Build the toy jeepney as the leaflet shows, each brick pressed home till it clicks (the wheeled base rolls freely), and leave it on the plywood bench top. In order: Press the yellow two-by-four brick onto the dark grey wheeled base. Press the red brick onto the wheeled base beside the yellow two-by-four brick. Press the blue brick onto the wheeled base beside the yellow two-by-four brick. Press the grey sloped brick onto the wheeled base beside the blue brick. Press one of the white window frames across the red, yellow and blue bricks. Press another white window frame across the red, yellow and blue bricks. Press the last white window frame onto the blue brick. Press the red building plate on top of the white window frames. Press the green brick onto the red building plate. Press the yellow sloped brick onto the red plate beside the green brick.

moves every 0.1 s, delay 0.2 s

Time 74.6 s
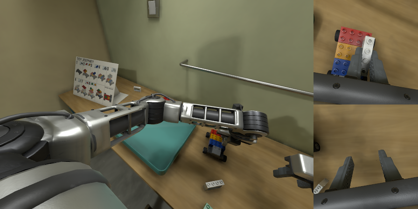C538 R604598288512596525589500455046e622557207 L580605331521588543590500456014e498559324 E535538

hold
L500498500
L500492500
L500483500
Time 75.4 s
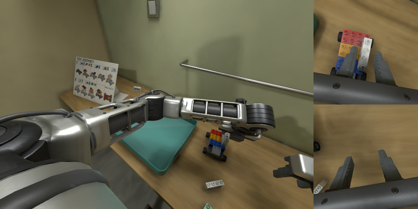C538 R604598288512596525589500455046e622557207 L579597330522588543589500455030e498556325 E535538

L487503479499516501500
L485508474499518501500
L484509473499518501500
L484509472499518501500
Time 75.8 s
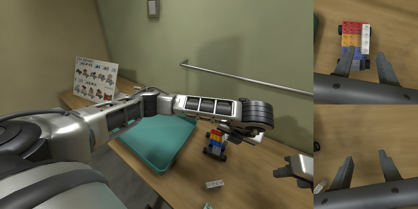C538 R604598288512596525589500455046e622557207 L575595322528588537579500439040e494555328 E535538

L483509472499517501500
L483509473499517501500
L483509473499518502500
L483509472499518502500
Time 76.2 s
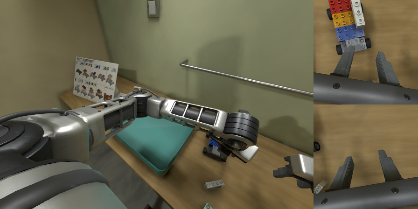C538 R604598288512596525589500455046e622557207 L568598310536589527560500420040e487559331 E535538

L483509472499517501500
L483509473499517501500
L483508474500517501500
L485509475500516501500
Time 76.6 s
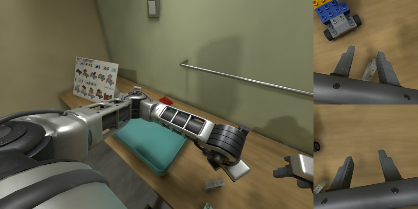C538 R604598288512596525589500455046e622557207 L561602298540590516537500407040e482561332 E535538

L490511483500511501500
L495513492499505501500
L498509498
hold
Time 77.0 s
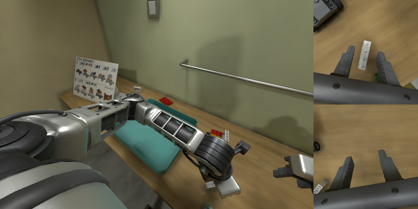C538 R604598288512596525589500455046e622557207 L555607289541591508518501402040e479563332 E535538

L500500500
hold
L500501500
L500506500500501500500
L500513500
L500516500
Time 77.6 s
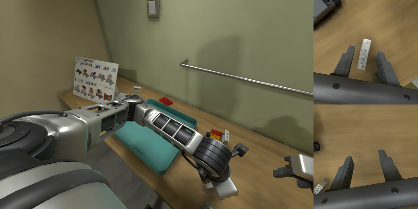C538 R604598288512596525589500455046e622557207 L555608289541591507517500402040e478564331 E535538

L500517500501500499500
L500516500
L500513500500500500500
L500507500
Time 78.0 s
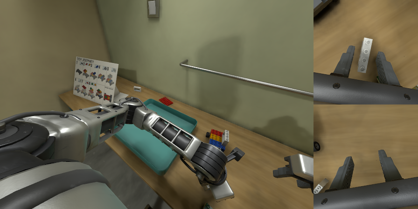C538 R604598288512596525589500455046e622557207 L555615288542591507516500401040e477567330 E535538

hold
hold
L500500500500500500460
hold
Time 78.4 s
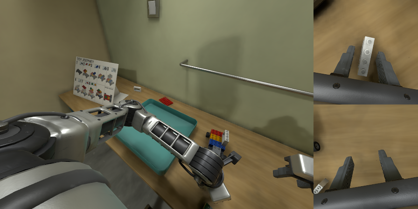C538 R604598288512596525589500455046e622557207 L555618288542591507516500401040e476569330 E535538

hold
hold
L500499500
L500491500
L500482501
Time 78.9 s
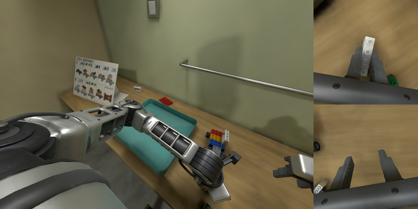C538 R604598288512596525589500455046e622557207 L555618288542591507516500401014e476569330 E535538

L501474503500498500500
L502468506500495500500
L504466511500489500500
L506467518500484500500
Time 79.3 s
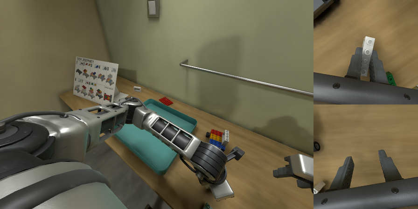C538 R604598288512596525589500455046e622557207 L555611289542591508517500402014e477566331 E535538

L508470524500482500500
L509475528500482500500e508484503
L509483529500482500500
L510490531500482500500
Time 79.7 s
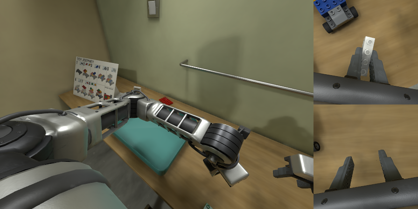C538 R604598288512596525589500455046e622557207 L557597296539591516538500407014e481560332 E535538

L511497534500482500500
L512499538500481500500
L512500538500481500500
L511501536501482500500
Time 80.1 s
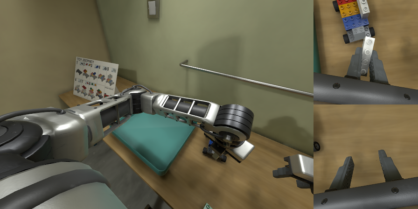C538 R604598288512596525589500455046e622557207 L561592310533591526561500421014e483556333 E535538

L511503534501483500500
L510506533501485500500
L509512529500486499500
L507517523500488499500
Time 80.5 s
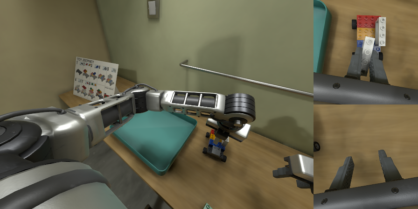C538 R604598288512596525589500455046e622557207 L566593326524591534581501441014e486555332 E535538

L504519513500493500500
L502518504
L500512501
hold
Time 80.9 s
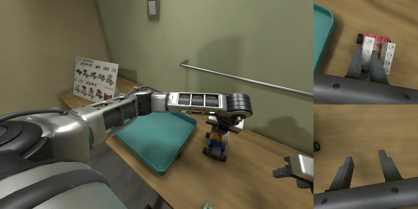C538 R604598288512596525589500455046e622557207 L569599336518591537589500455014e489557330 E535538

hold
hold
L500502499
L500505499500499500500
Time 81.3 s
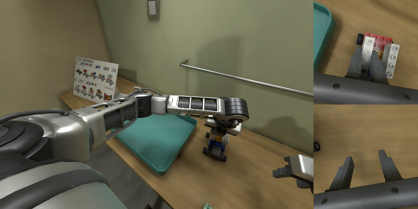C538 R604598288512596525589500455046e622557207 L569603336518591538589500455014e488558330 E535538

L501506499
L501505499
L500503500
L499502500
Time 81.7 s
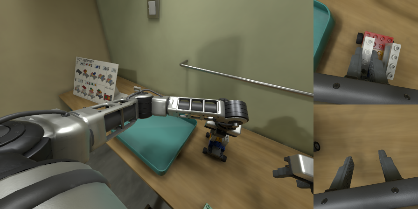C538 R604598288512596525589500455046e622557207 L569604336518591538590500456014e489559330 E535538

hold
hold
hold
L499501501
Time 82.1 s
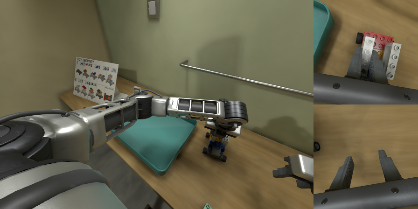C538 R604598288512596525589500455046e622557207 L569605336518591538590500456014e489559330 E535538

hold
L499501502
hold
hold
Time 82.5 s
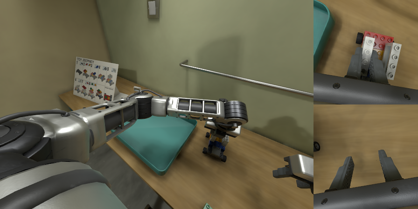C538 R604598288512596525589500455046e622557207 L569605336519591538590500456014e488559330 E535538

hold
L500506500
L500510500499500501500
L499513499
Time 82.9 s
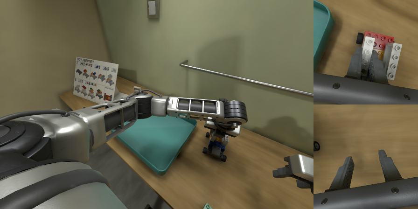C538 R604598288512596525589500455046e622557207 L569605337519591538590500456014e488559330 E535538

L499516499498500502500
L499520499
L499524498497500502500
L498525498
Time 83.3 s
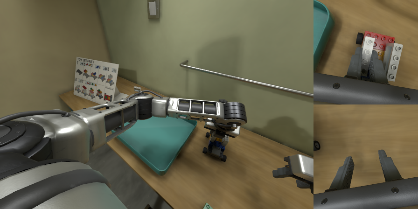C538 R604598288513596525589500455046e622557208 L570606337518591538590500456014e489560330 E535538

hold
hold
hold
L499517499498500502500
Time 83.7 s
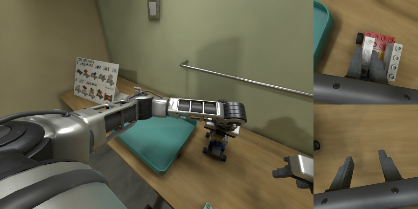C538 R604598288513596525589500455046e622557208 L570606337519591538590500456014e489560330 E535538

L499509499500500501500
L499504499
L500500500
L500498500
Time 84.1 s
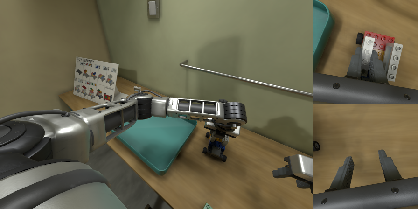C538 R604598288512596525589500455046e622557207 L569606336518591538590500456014e489560330 E535538

L500497500
L500498500
L501500500500500500516
hold
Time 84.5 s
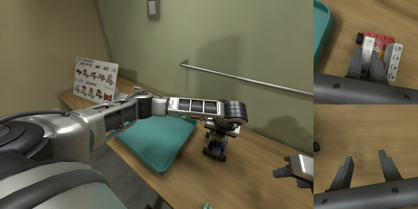C538 R604598288512596525589500455046e622557207 L569605336518591538590501456014e489559330 E535538

L500500500
hold
L500499500
L500494500
L500487500
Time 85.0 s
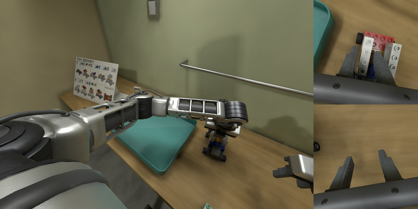C538 R604598288512596525589500455046e622557207 L569605336518591538590501456030e489559329 E535538

L500477500
L500469500
L500465500499500500500
L500466500498500501500
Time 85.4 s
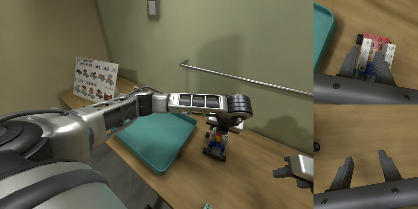C538 R604598288512596525589500455046e622557207 L569598336518591538590501456030e489557330 E535538

L500474499498500501500
L500483499
L500492500
hold
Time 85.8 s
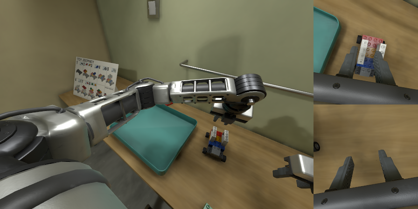C538 R604598288512596525589500455046e622557207 L569585336517592536590501456030e491550332 E535538

hold
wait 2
B499500502
L500500500 B498500507
B495500513
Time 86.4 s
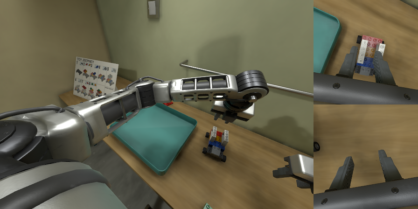C538 R604598288512596525589500455046e622557207 L569583336517592536590501456030e491549332 E535538

B493500521
L499500500 B490500528
B488500535
R499500501 L499500500 B485499541
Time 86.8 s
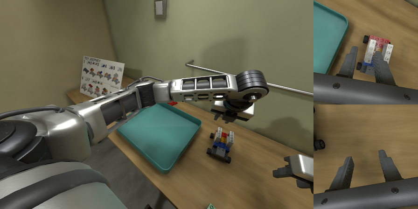C538 R604598288512596525589500455046e622557206 L569583336517592536590501456030e493549332 E535538

B483499547
L499500500 B481499553
B479499558
B477499563
